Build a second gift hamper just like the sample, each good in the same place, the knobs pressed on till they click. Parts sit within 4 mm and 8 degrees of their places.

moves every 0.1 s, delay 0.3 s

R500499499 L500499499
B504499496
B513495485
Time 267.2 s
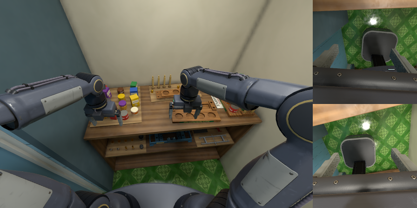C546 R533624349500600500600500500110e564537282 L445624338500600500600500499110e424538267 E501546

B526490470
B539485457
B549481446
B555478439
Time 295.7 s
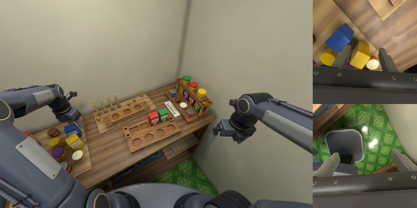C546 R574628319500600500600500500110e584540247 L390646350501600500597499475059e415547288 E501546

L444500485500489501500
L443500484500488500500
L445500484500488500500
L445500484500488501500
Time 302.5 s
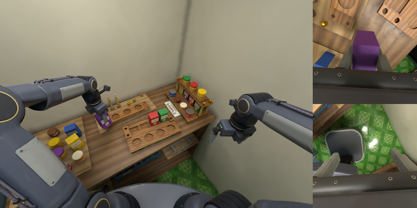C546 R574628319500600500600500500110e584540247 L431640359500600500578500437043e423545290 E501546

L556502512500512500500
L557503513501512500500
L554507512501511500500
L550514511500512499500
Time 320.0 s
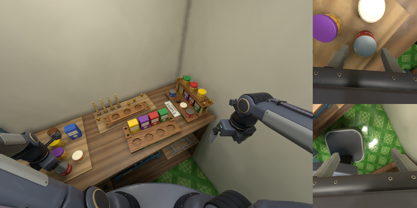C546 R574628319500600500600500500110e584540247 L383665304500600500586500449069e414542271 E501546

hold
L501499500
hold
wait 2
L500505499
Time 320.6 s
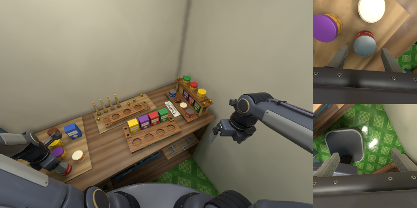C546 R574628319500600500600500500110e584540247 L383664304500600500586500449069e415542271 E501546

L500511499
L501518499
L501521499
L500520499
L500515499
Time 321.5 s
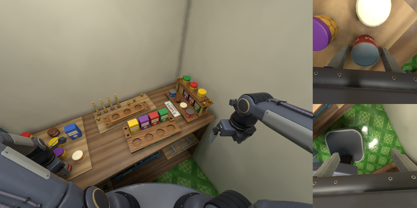C546 R574628319500600500600500500110e584540247 L383675304500600500586500449069e409547278 E501546

L501499499500500500460
L500499499500500500460
hold
L500500500500500500460
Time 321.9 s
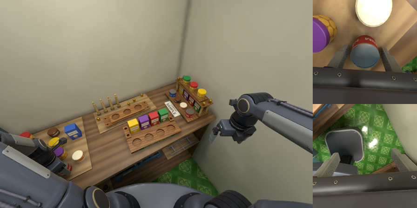C546 R574628319500600500600500500110e584540247 L383675304500600500586500449069e409547278 E501546

L501500499500500500490
L501500499500500500490
L501500499500500500490
hold
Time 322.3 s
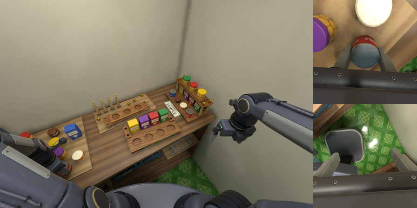C546 R574628319500600500600500500110e584540247 L383675304500600500586500449053e409547278 E501546

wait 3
L501490500500499500500
L501479500500498500500
L503464501501497500500
L509456503501495500500
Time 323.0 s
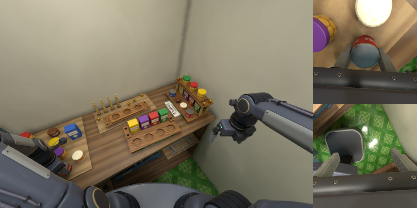C546 R574628319500600500600500500110e584540247 L383675304500600500586500449053e409547278 E501546

L526465510500494500500
L543481518500494500500
L551494522500494500500
L553498523500494499500
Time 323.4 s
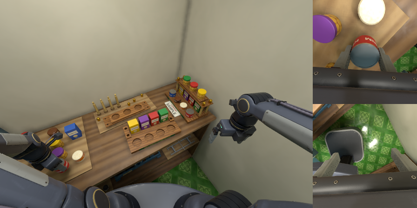C546 R574628319500600500600500500110e584540247 L385663305500600501588500453053e416541269 E501546

L554500523500493499500
L554501523500493499500
L553501522500493500500
L553501522500494500500
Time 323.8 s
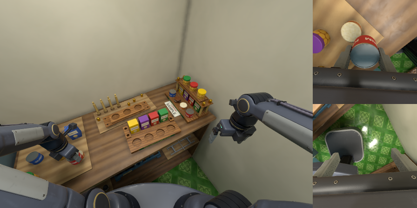C546 R574628319500600500600500500110e584540247 L404658313500600500592500461053e420539265 E501546

L553500522500494499500
L553500523501493499500
L553500523501493499500
L553501522500494499500
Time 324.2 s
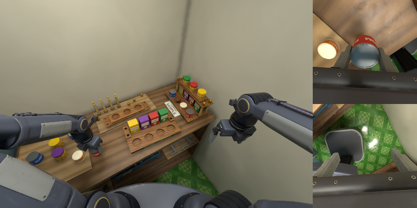C546 R574628319500600500600500500110e584540247 L426659323499600500595501470053e421540273 E501546

L554500523500494499500
L553500523500493500500
L552500522501493500500
L554501523501494500500
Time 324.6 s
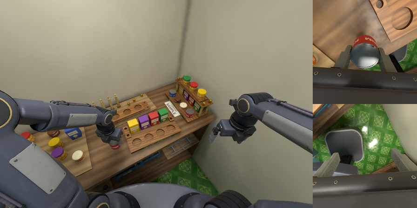C546 R574628319500600500600500500110e584540247 L448659333500600500598500479053e427541286 E501546

L553500522501494499500
L552500522500494499500
L552500522500494499500
L552500522500494500500
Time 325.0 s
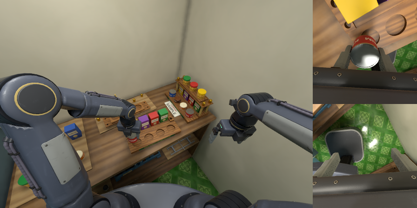C546 R574628319500600500600500500110e584540247 L471660343499600500599501488053e439544299 E501546

L551500522501494500500
L552500523501494500500
L551500522501494499500
L550502521500494499500
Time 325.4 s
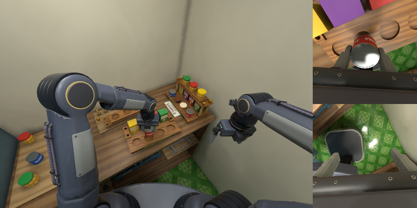C546 R574628319500600500600500500110e584540247 L493660352500600499600500497053e454550308 E501546

L545509519500494499500
L535516515501494500500
L519520509501496500500
L506519503501498499500
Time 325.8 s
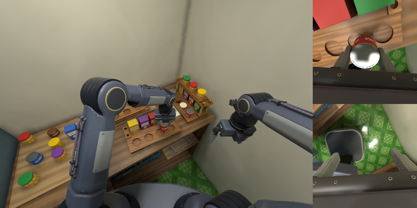C546 R574628319500600500600500500110e584540247 L515661362500600500600500507053e469559315 E501546

L499512500
hold
L499499499500500500500
hold
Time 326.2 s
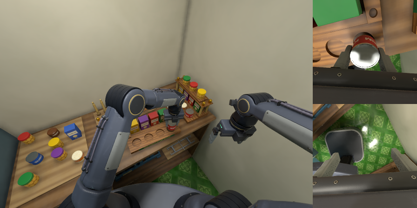C546 R574628319500600500600500500110e584540247 L525669367500600500599500512053e478567319 E501546

hold
L498500499
L498502499
L498504499
L499504499
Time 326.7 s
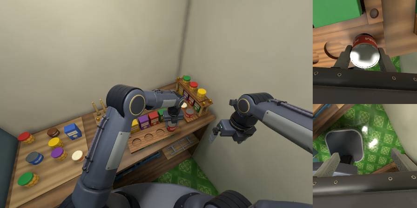C546 R574628319500600500600500500110e584540247 L525670367500600500599500513053e478568320 E501546

L499504499
L499505499
L499505499
L499505499
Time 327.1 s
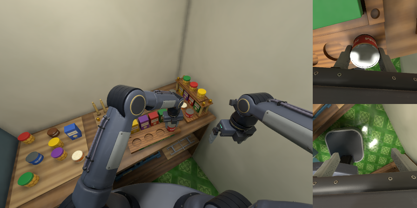C546 R574628319500600500600500500110e584540247 L524672367500600500599500513053e479569320 E501546

L499504499
L499502499
hold
hold
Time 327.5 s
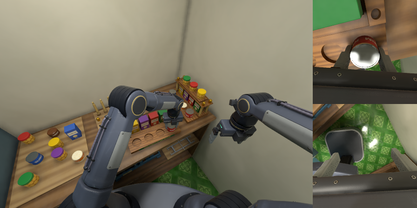C546 R574628319500600500600500500110e584540247 L524674367500600500599500513053e479570321 E501546

L499500499500500500510
L499500499500500500509
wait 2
L499495499
L499486499
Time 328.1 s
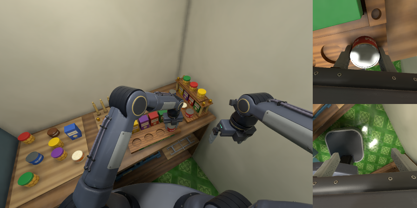C546 R574628319500600500600500500110e584540247 L524675367500600500599500513060e479570321 E501546

L500473499500499500507
L500459499500498500500
L491457496500497500500
L475463492500496500500
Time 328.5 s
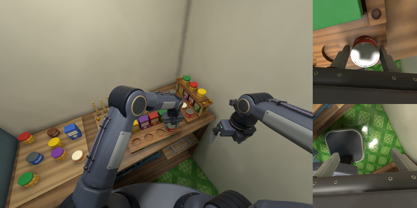C546 R574628319500600500600500500110e584540247 L524673367500600500599500513062e479569321 E501546

L460478486500496500500
L452491483500496500500
L448501481500496500500
L448504481500496500500e465484488
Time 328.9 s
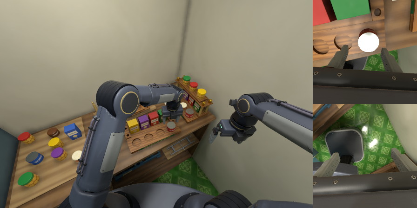C546 R574628319500600500600500500110e584540247 L520657365500600500599500517069e473560315 E501546

L447504481500496500500
L447503481500496500500
L447503481500496500500
L447504480499496500500
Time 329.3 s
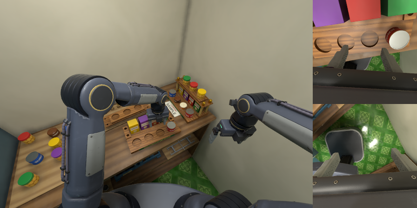C546 R574628319500600500600500500110e584540247 L500656358500600500597500523069e459551309 E501546

L448504480499496501500
L447503480500496501500
L447503481500496500500
L447504481500496500500
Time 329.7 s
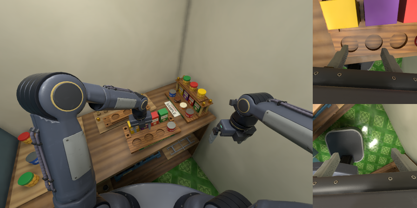C546 R574628319500600500600500500110e584540247 L478658350501600500596499528069e446546302 E501546

L449504481500496500500
L449503481500496501500
L447503481500495501500
L447503481500495500500
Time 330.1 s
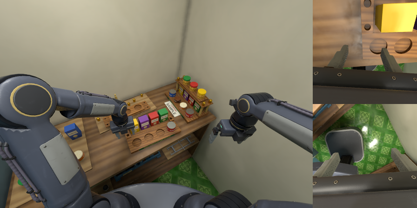C546 R574628319500600500600500500110e584540247 L456659342501600500594499534069e435543294 E501546

L448504481500496500500
L448504480500496500500
L449503481500496501500
L448503481500496501500
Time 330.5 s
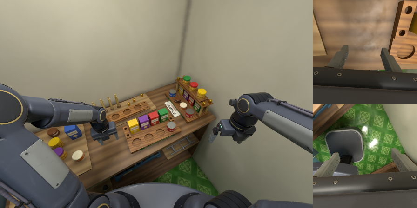C546 R574628319500600500600500500110e584540247 L435661335500600500592499540069e427541286 E501546

L449503482500496501500
L452504482500496500500
L458503484500497500500
L470502488500498500500
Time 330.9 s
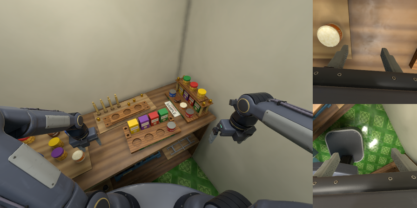C546 R574628319500600500600500500110e584540247 L413663327500600501589499545069e421542280 E501546

L483500494
L493500497500499501500
hold
hold
